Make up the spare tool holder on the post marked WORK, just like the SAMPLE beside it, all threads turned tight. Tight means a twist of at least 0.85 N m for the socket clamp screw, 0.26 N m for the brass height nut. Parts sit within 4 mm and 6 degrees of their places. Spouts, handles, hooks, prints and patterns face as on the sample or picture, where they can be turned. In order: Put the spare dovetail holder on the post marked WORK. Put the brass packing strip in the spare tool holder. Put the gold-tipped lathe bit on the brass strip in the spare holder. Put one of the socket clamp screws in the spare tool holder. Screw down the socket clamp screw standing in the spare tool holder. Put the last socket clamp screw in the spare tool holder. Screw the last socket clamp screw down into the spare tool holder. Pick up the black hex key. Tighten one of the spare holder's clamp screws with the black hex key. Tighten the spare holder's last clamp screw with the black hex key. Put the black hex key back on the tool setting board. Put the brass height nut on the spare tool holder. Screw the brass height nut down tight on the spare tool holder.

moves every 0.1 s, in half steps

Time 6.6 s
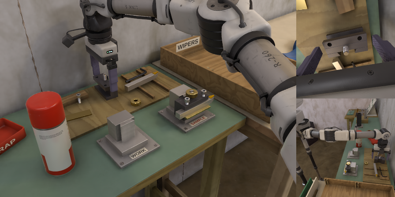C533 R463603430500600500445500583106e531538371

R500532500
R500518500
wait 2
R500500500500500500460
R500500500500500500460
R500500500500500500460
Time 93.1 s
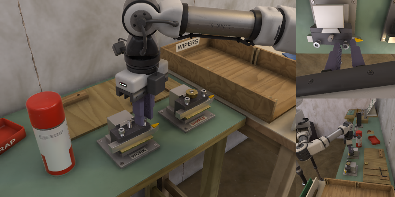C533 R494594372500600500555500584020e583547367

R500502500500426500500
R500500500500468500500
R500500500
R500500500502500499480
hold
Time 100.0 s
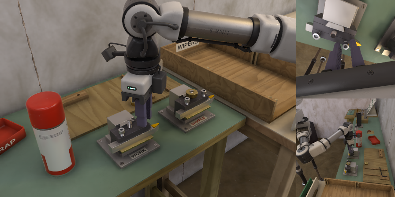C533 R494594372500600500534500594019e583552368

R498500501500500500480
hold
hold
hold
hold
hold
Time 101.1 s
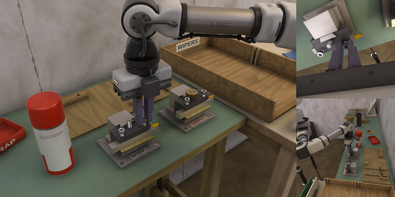C533 R493594372500600500592500539011e583544367

R500500500500622500500
R500500500499620503500
R500500500499620503500
R500500500500622500500
R500500500500622500500
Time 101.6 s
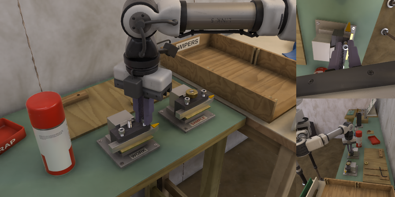C533 R493594372500600500580500440011e584539366

R500500500501622502500
R500500500501622502500
R500500500500622500500
R500500500500622500500e499480496
R500500500501622502500e501492497
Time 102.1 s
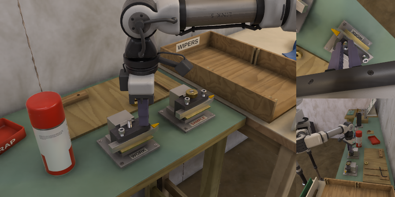C533 R494594372501600500488500401011e583533365

R500500500501622502500
R500500500501622502500
R500500500500622500500
R500500500498622501500
R500500500498620501500
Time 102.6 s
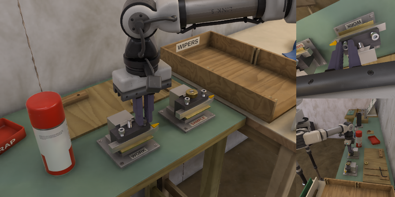C533 R493594372500600500408500461011e583527364

R500500500500620500500e497472493
R500500500500622500500e498480494
R500500500501622502500e499488496
R500500500500614500510e502498499
R500500500500576500508
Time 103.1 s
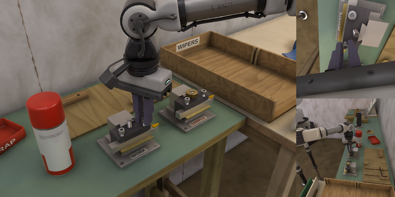C533 R493594372501600500417501556011e582523362

hold
hold
hold
hold
hold
hold
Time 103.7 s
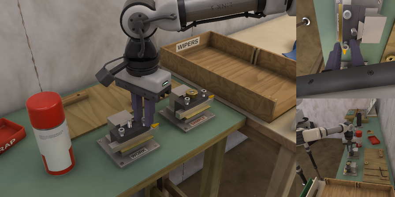C533 R493594372500600500421500561019e582523362

R500500500500454500500
R500500500500408500500e505532509
R500500500500380500500
R501500502500378500500
R500500500500378500500
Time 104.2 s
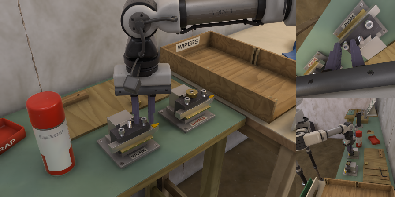C533 R494594372500600500401500484019e583529364

R500500500502380499500
R500500500502378499500
R500500500500378500500
R500500500500378500500
R500498500500378500500e502530506
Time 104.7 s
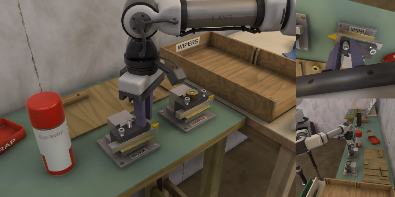C533 R494594372500600500464500407019e584535365

R500500500502378499500
R500500500500380500500
R500500500500380500500
R500500500499378498500
R500500500502378499500
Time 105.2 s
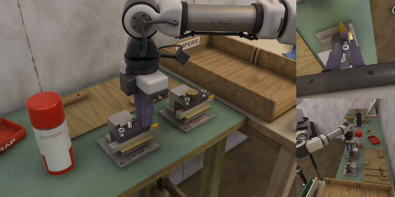C533 R494594372500600500563500422019e584541366

R500500500502378499500
R500500500500378500500
R500500500499378498500
R498500501500378500500e499520503
R500500500502378499500
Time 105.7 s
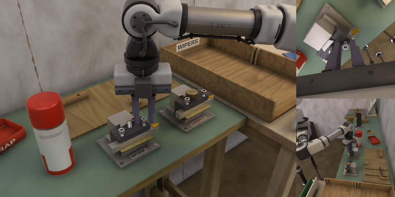C533 R493594372499600500599501515019e583545367

R500500500500378500500
R500500500500378500500
R500500500500378500500
R500500500502386499500
R500500500502426499500e494514502
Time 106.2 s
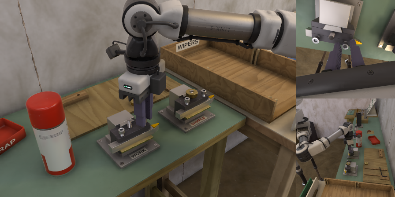C533 R494594372500600500540500592019e583549367

R500500500500468500500
hold
R500500500500500500481
hold
hold
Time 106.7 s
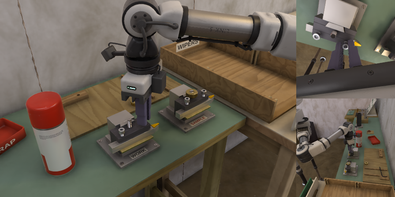C533 R493594372500600500534500594012e583550367

hold
hold
hold
R500500500500546500500
R500500500500594500500
R500500500500620500500
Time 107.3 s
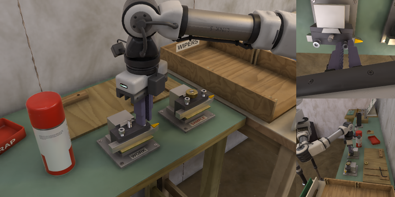C533 R493594372500600500568500573011e583549367

R500500500500622500500
R498500501498622501500
R498500501498622501500
R498500501500622500500
R498500501500622500500
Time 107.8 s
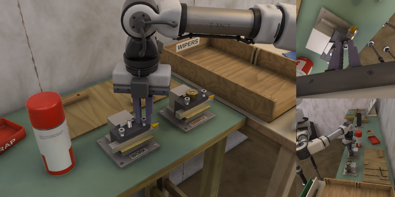C533 R493594372500600500597500478011e583545367

R498500501501620502500
R498500501501620502500
R498500501501622502500e499488498
R499500503501622502500
R499500503501622502500
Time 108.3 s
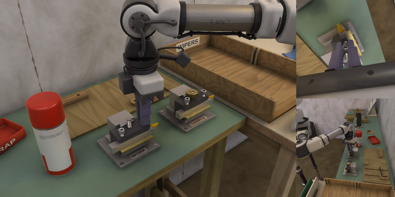C533 R493594372500600500530500405011e583541367

R501500502501622502500
R501500502501622502500
R501500502500622500500
R501500502500622500500
R501500502500622500500
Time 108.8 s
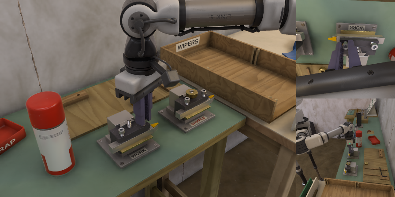C533 R493594372500600500432500427011e583535365

R501500502501622502500
R501500502501622502500
R503500501500622500500e498476494
R503500501500622500500
R503500501500622500500
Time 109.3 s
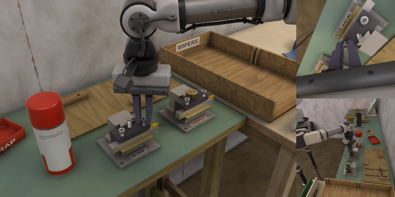C533 R493594372500600500402500522011e583528364

R503500501500614500510
R500500500500576500508
hold
hold
hold
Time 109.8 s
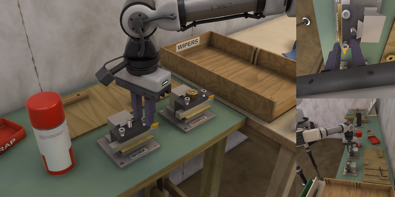C533 R494594372501600500421501562020e582524363

hold
hold
hold
R500500500500454500500
R500500500500408500500
R500500500500380500500e508538510
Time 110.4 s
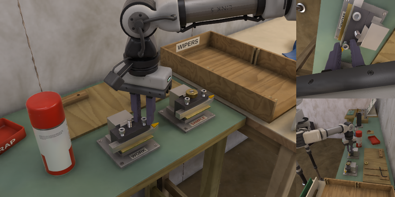C533 R493594372500600500404500526019e583526363

R500500500500378500500
R500500500500378500500
R500500500500378500500
R500500500500378500500
R500502500500378500500
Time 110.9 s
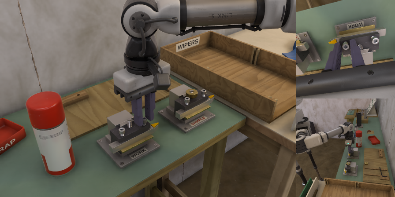C533 R494594372500600500429500429019e584534365

R500500500502380499500
R500500500502380499500
R500500500500378500500e500528504
R500500500500378500500
R500500500500378500500
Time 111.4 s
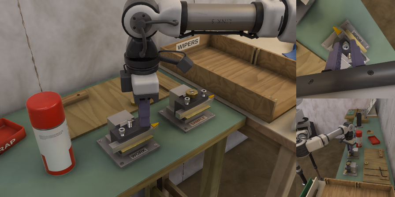C533 R493594372500600500525500403019e584540366

R500500500502378499500
R500502500502378499500
R500500500500378500500
R500500500499378498500
R500500500499378498500
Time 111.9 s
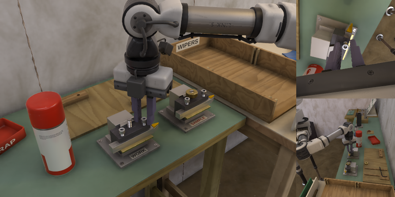C533 R494594372500600500597500474019e584544367

R500500500502378499500e499522503
R500500500500378500500
R500500500500378500500
R500500500500380500500
R500500500502380499500
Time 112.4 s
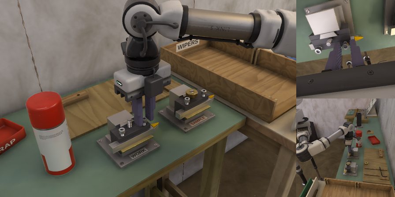C533 R494594372500600500571501570019e583548367

R500500500502386499500
R500500500500424500500
R500500500500468500500
hold
R499500498500500500480
